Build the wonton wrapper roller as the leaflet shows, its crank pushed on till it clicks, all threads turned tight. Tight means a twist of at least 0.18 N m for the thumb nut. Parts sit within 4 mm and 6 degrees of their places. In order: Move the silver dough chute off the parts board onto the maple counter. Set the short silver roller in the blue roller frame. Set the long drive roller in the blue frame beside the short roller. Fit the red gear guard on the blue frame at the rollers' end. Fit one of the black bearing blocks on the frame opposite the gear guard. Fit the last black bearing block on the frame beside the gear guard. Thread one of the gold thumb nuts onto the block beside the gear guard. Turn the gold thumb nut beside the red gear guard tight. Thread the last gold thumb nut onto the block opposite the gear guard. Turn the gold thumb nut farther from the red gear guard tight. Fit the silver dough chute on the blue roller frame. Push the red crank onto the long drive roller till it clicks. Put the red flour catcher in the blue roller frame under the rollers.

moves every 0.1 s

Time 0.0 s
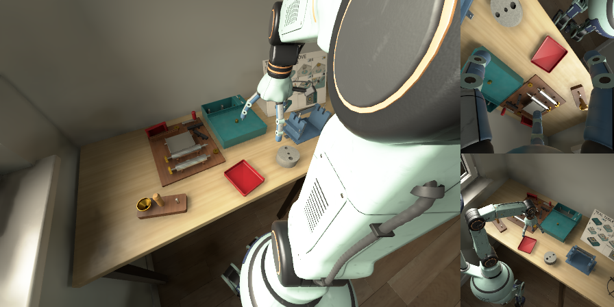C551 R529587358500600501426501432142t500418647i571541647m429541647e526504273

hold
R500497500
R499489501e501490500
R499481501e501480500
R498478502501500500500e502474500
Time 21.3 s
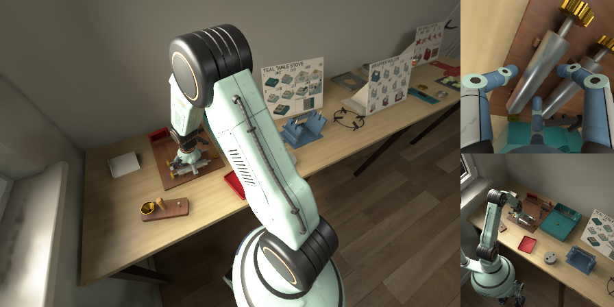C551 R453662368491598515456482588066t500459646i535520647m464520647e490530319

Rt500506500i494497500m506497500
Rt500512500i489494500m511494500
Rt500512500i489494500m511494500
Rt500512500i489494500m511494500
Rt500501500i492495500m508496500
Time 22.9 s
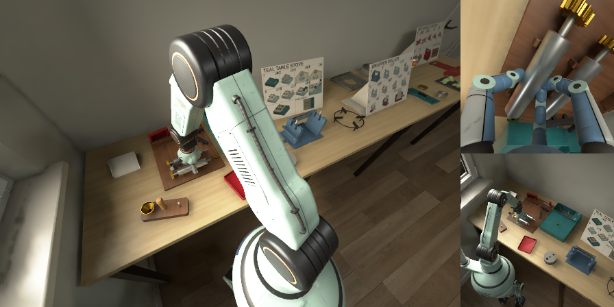C551 R453662368491598515456482588020t500471646i506511640m495511640e490530320

hold
Rt500537480i479481479m521481480
hold
hold
R500493500
R500487500
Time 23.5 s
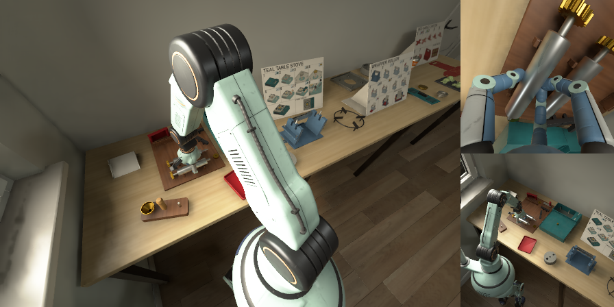C551 R453661368491598515456482588020t500471646i506511640m495511640e491529319

R500482500499500500500
R500477500
R500469500499501500500
R501462501
R506454503499501500500
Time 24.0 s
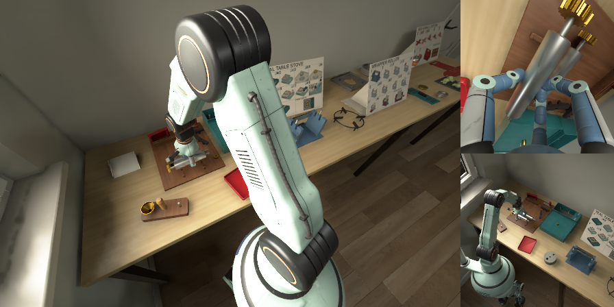C551 R453647368491599514457483589020t500471646i506511640m495511640e496522313

R513449506498501501500
R528457513498501503500
R543472519499501504500
R551486522499501505500
R554494523499501505500
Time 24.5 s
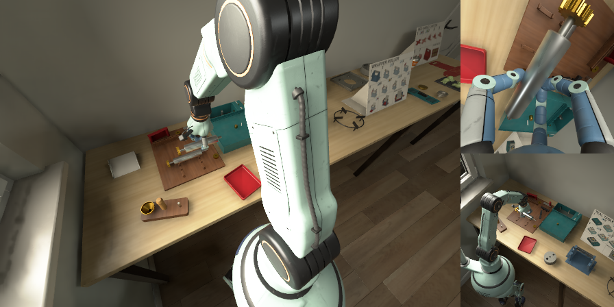C551 R470629375485598512460483590020t500471646i506511640m495511640e510514307

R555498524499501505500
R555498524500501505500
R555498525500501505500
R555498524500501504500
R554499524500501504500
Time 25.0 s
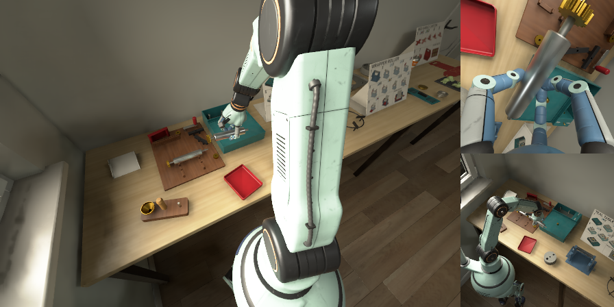C551 R500628388476596512463480591020t500471646i506511640m495511640e522514312

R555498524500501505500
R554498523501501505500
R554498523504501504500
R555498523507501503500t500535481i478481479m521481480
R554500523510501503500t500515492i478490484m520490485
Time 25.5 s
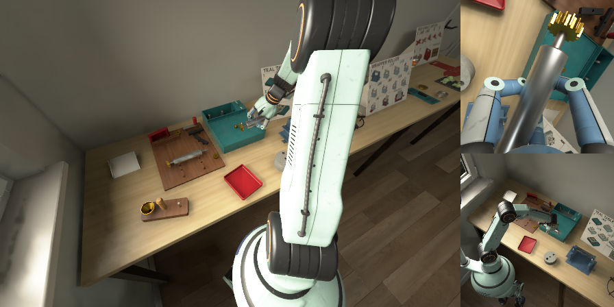C551 R530627401468593518467472590000t500492638i506501638m496501637e535519321

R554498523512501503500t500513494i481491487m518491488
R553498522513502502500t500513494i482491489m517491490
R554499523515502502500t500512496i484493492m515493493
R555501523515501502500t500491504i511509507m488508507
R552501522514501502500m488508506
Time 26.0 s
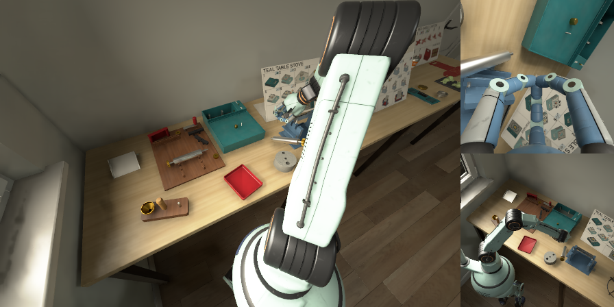C551 R560627414464584540470449580000t500490644i507502642m494502642e550524325

R532500514509501501500t500492502
R510500505t500496502
R499500500t500498501
R499500500m499501501
hold
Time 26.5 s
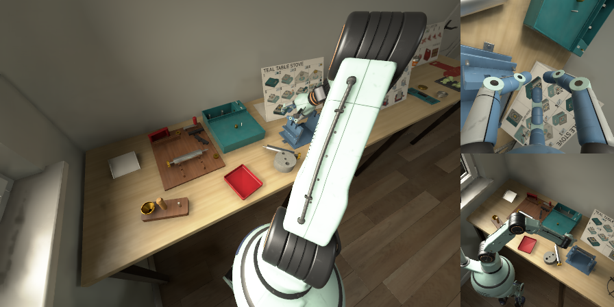C551 R569626418464580547471442576022t500481646i516509646m484509646e555526327

hold
R499496499499495498500t500495500i504502500m496503500
R498493497498490495500t500483500i515508500m486508500
R497498494497485493500t500483500i514508500m486508500
R496506491497481491500t500489500
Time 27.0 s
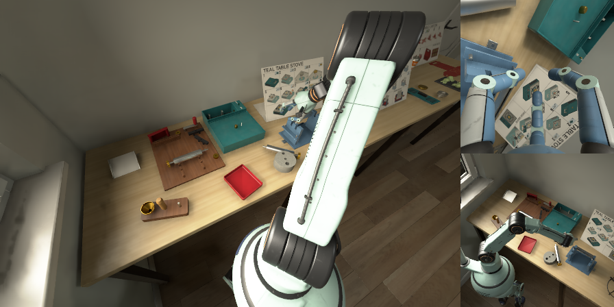C551 R568625416463584540458446573047t500467647i527515646m473515647e555526327

R495512489497478489500
R493515487496476488500
R491517486495475488500
R492518485495474487500
R492518485495474487500
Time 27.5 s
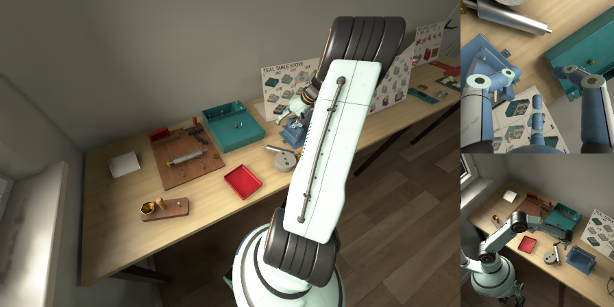C551 R564634408470594518420465548056t500464647i531518646m469518647e552529331

R492519485495474487500
R491520485496475488500
R491521485496475488500
R492523486495476488500
R493524488496479489500
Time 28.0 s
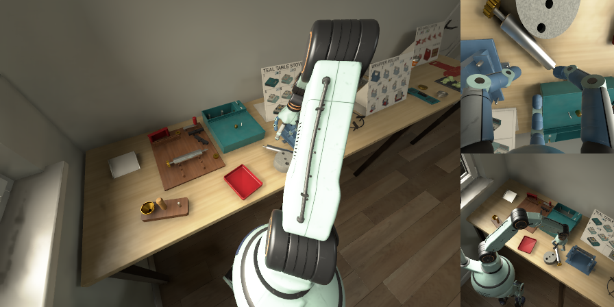C551 R560645400489599499401489506056t500464647i531518646m469518647e545531335

R495525492497483491500
R497525495498489494500
R499522498499494497500
R500517499500497498500
R500510499
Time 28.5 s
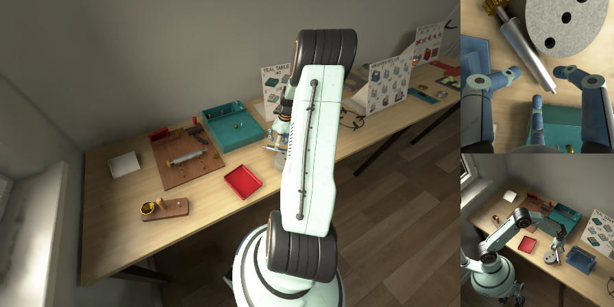C551 R559658397500600494401499487056t500464647i531518646m469518647e542536340

R499503500500500500500
hold
R500500500
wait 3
R500501500
hold
hold
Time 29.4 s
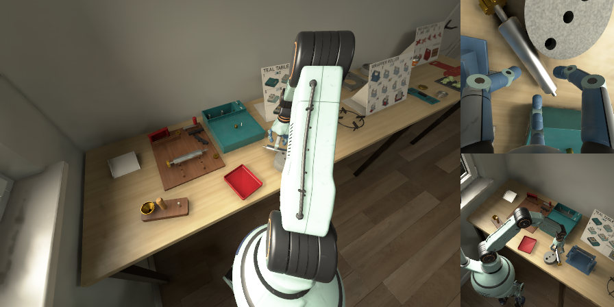C551 R559659397500600495401499487056t500464647i531518646m469518647e542536340

hold
R500504501
R500509502
R500512502
R500512501
R500511500
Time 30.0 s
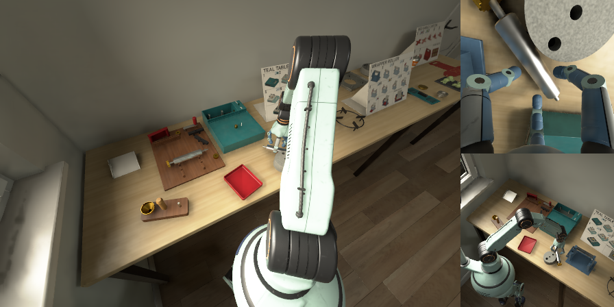C551 R559663398500600494401499487056t500464647i531518646m469518647e543539342

R500510500
R500508500
R500505501
R500503500
hold
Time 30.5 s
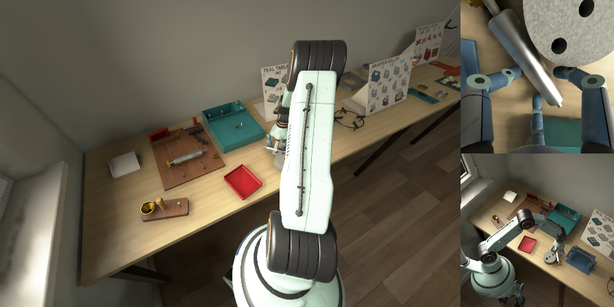C551 R559667398500600494401499487056t500464647i531518646m469518647e543541344

R500500500
Rt500506500i495497500m506497500
Rt500512500i490494500m511494500
Rt500512500i490494500m511494500
Rt500503500i498499500m501499500
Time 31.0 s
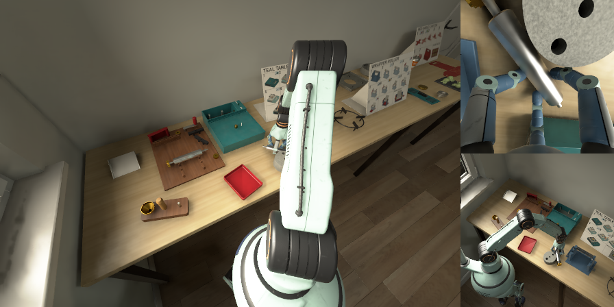C551 R559667398500600494401499487040t500473647i527515648m477513647e543541344

Rt500502498i494497497m504498497
Rt500507496i487493494m510495494
Rt500504498i491495496m506497497
R498499502501500499500t500505498i490494496m506498498
R497499503502499499500t500505498i488493495m507498498
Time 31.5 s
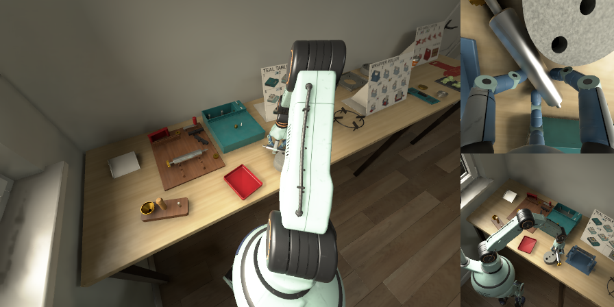C551 R558667398500600496401500487036t500474645i526515647m479509644e543541344

R496499504504499499500t500507497i487492494m508498497
R495499505505499498500t500507497i485491494m510497496
R494499506505498498500t500507497i484491493m511498496
R494498507506498498500m510499496
R494498508506498498500i483491493m510501496
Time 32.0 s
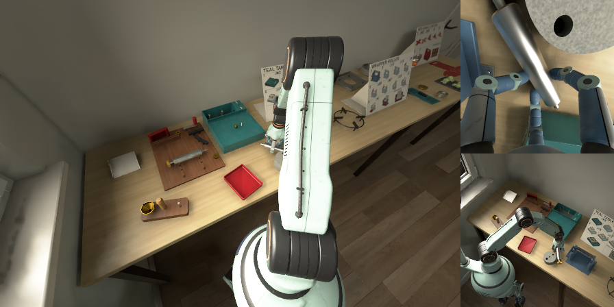C551 R556667402504600505401505484033t500477644i526515646m481506644e540539343

R493499507506498498500
R494499506505499498500t500504499m510502497
R496499505504499499500
R497499504503499499500m511502497
R497499503503499499500t500503499i487493495m507500498
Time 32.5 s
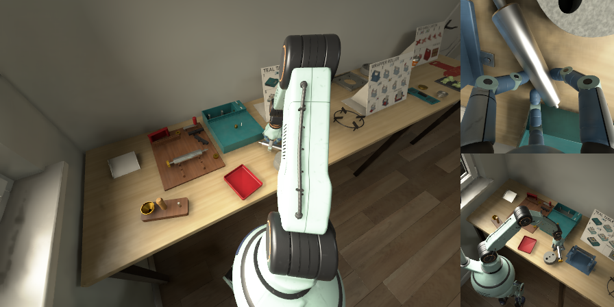C551 R553667405507599513402509482033t500478644i526515646m481507644e538538342

Rt500501500i496497499m503500499
Rt500499500i501500500m499501500
Rt500497500i502501500m497502500
Rt500495500i503502500m496503500
hold
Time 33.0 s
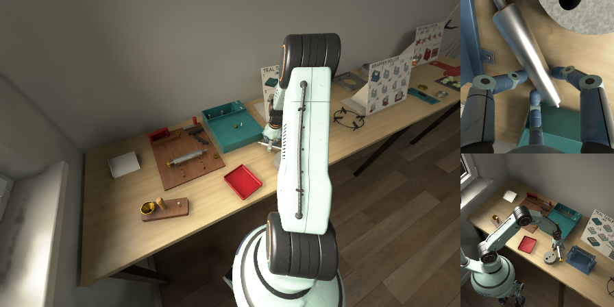C551 R553666405507599514402509482040t500473644i529517647m479508644e537538342

Rm496502500
Ri499499499
Rt500497500i499500499m493505501
R500498501499499500500t500495502m491508503
R500495501499498500500t500495502i501500500m490510503
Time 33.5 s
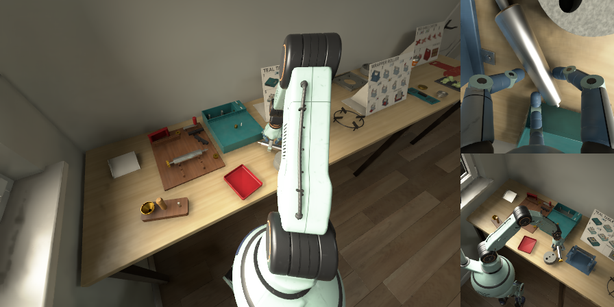C551 R553666405506599514402509481047t500469646i530517646m474513645e537538342

R499492502499497499500t500496502m490510503
R499490502498496499500t500496501i502501501m489509502
R499488501496493500500t500496500m489508501
R500488501495490500500t500495500i503502500m488507500
R501490500494487499500
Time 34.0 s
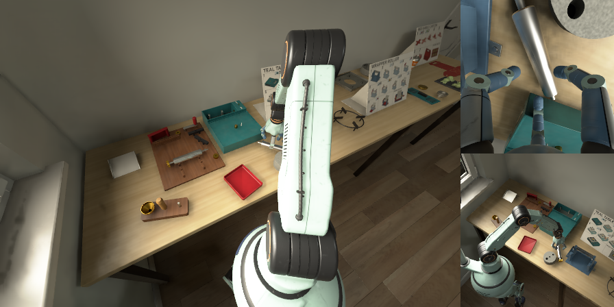C551 R553660405505599509406508468062t500462647i532519647m465523647e538535340

R502494499494485499500m492503500
R502497499493484500500
R502499498493484500500m500498500
R502500497493484500500m506496500
R502500497493484500500m507495500
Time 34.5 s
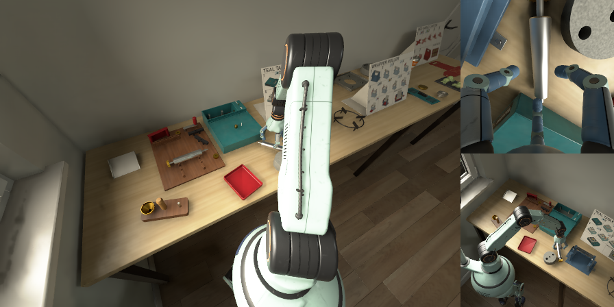C551 R554659403505600498420502441065t500461647i533519646m462522647e538537342

R503500497493483499500
R503500498494484499500
R502500497493484500500
R502500497493484500500
R502500498494484500500
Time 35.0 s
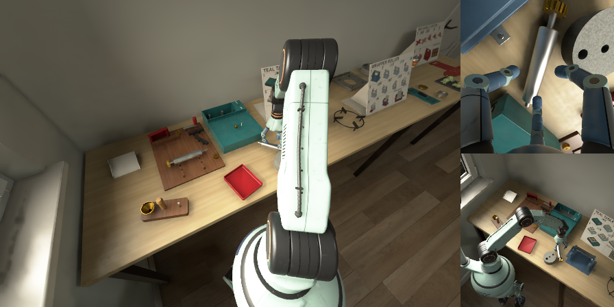C551 R556659401508599487442494419062t500461647i533519646m466520647e538540344

R502500498494484500500
R502500497493485499500
R502500498494486499500
R501500498495489500500
R501500498497492500500
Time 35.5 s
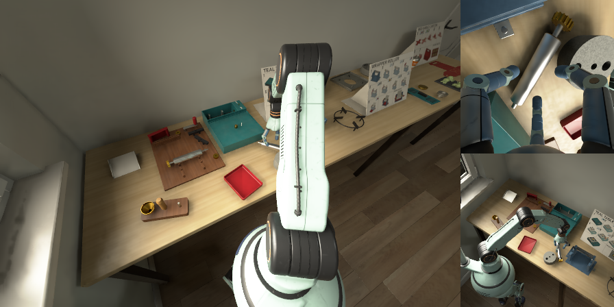C551 R557659400512597480463485408062t500461647i533519646m466520647e538543346

R501500499498495500500
hold
hold
R499504499498502500500t500501500i499499500m502499499
R499508497496504500500t500505499i494497499m507496498
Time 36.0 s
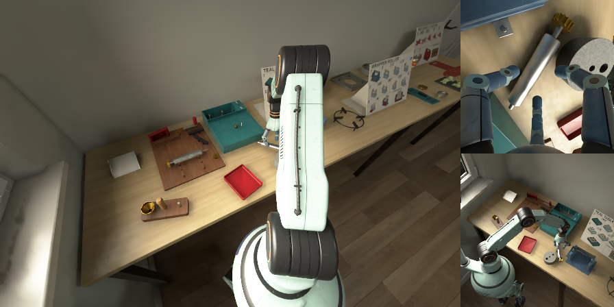C551 R557660399512596477465482408061t500461647i533519646m467519647e538544347

R499511498495504500500t500501500i499500500m501499500
R500512499497503500500
R500512499498502500500
R500509500
R500507500
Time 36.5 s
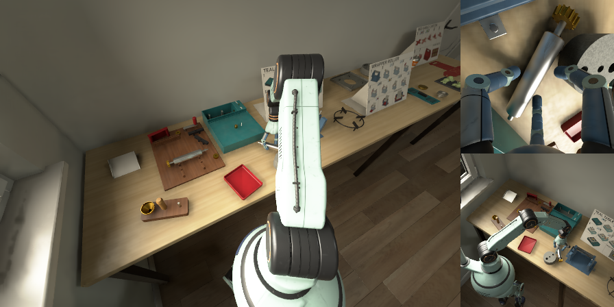C551 R557666399511595472461478411059t500462647i532519646m468518647e538550351

R500506500
hold
hold
hold
Rt500512500i490494500m511494500
hold
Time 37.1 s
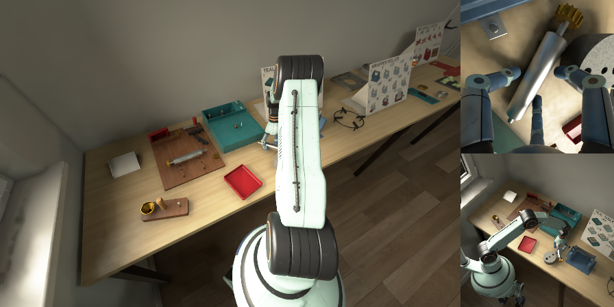C551 R557667399511595472461478411058t500463647i532519646m468518647e538551351

Rt500512500i490494500m511494500
Rt500501499i495497500m502499499
Rt500514494i486491493m515489492
Rt500527486i472482481m529481480
Rt500536479i466478472m536476470
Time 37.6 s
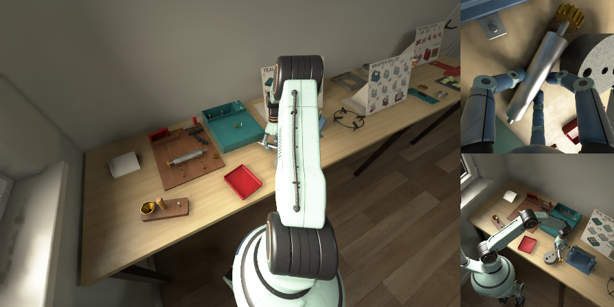C551 R557667399511595472461478411029t500471647i514513643m485513644e538551351

Rt500537478i477479480m527477477
Ri490479489m514478486
Rt500535480i492478491m512478488
Rm512477487
Rt500536479i493477490m512476486
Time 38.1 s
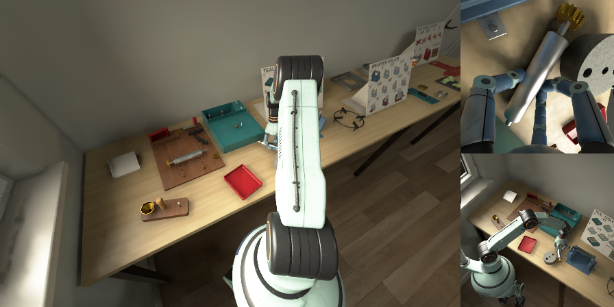C551 R557667399511595472461478411021t500471647i505512639m493512641e538551351

hold
Ri495476490m511475486
Rt500536478i496476490m510475486
R500498500i497476491m509475487
Rt500537478i498476492m508475488
Ri499476492m507475488
Ri501475493m506475489
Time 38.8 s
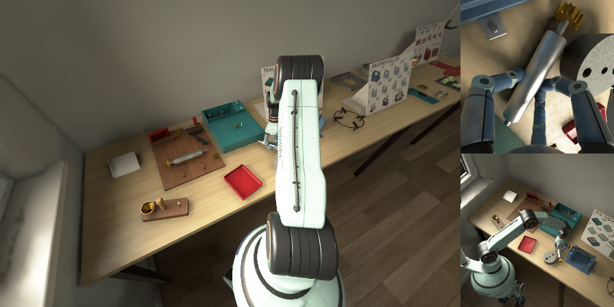C551 R557667399511595472461478411020t500470647i505510640m492510641e538551351

hold
Rt500539477i502475493m504474489
R499496500
R499492500
R500489500
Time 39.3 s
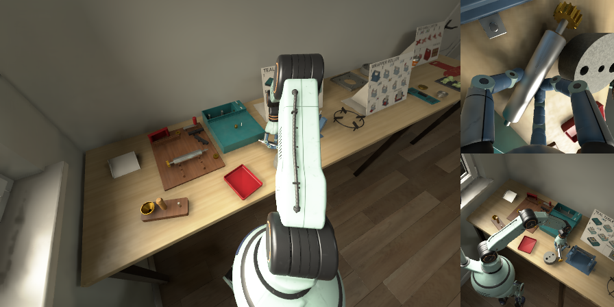C551 R556665399511595472461478411020t500469647i505510640m492509641e538550351

R500487500
R500482500
R500478500t500539476i503476493
R500478500
R500480500
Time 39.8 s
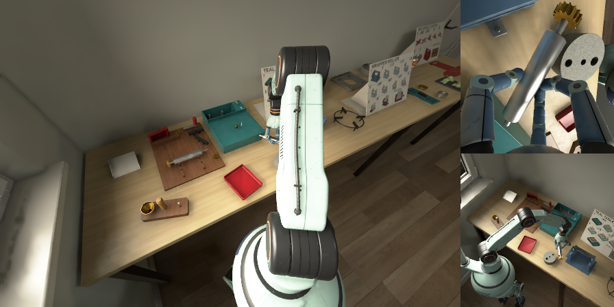C551 R556655399511595472461478411020t500469646i506509640m492509641e538545347

R500483500
R500487500
R500493500
Rt500540476i504476494m504475490
hold
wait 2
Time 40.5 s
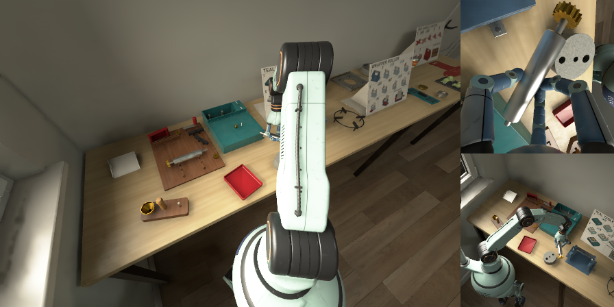C551 R556651399511595472461478411020t500469646i506509640m492509641e538542346

hold
R500500500
hold
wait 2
R500493500
R500487500500501501500
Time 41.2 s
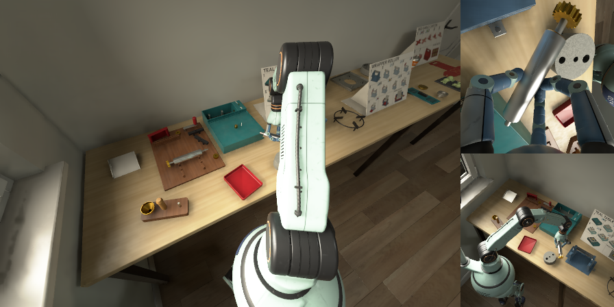C551 R556651398511595472461478411020t500469646i506509640m492509641e538542345

R500482500501502501500
R500478500500503501500
R501471500500504501500
R502464501500506502500
R506457504499512505500
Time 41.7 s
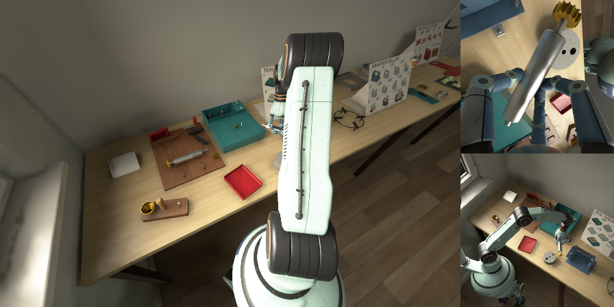C551 R557637399507596472455477413020t500469646i506509640m493509641e539536341

R512454508499519508500
R518463512499524510500
R521476515499527511500
R522487516499528511500
R523492516499528512500
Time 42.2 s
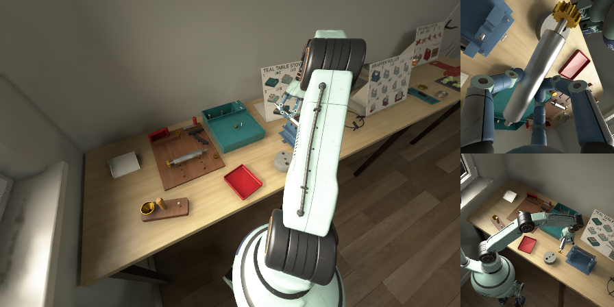C551 R565620405476594474428465440020t500469646i506509640m493509641e552541342

R523495515499528512500
R523497515499527511500
R523498515499528511500
R522499515499528512500
R522500514499528512500
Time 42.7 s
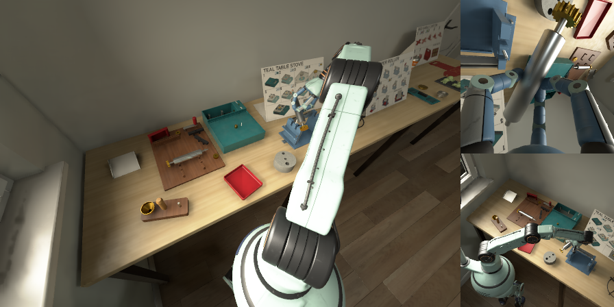C551 R577618414447584493417447483020t500469646i506509640m493509641e568552343

R522500514499528511500
R521500514500528511500
R521501514500528511500
R521502514499528511500
R521503514499528511500
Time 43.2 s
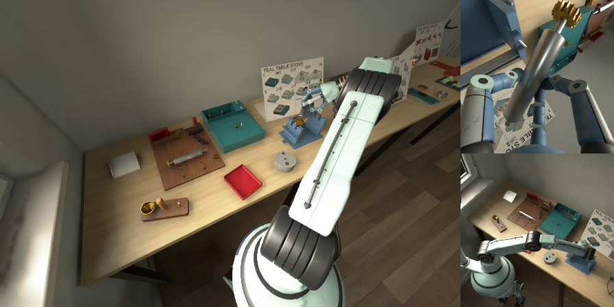C551 R588619423434571524433430524020t500469646i506509640m493509641e578555340

R520505513499528512500
R518506512499527511500
R515508510499524509500
R511510508500520507500
R507514505500514505500
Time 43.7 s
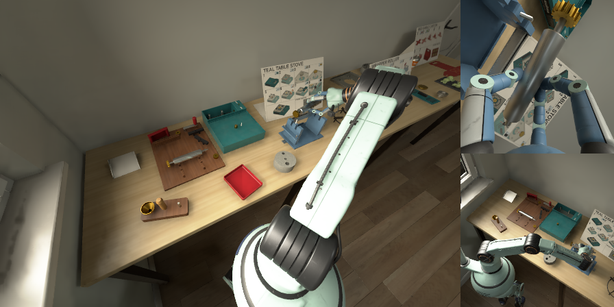C551 R597623430439559553465420549020t500469646i506509640m493509641e582553336

R503517502500509504500
R501517500499506502500
R500513499499504501500
R499506499
hold
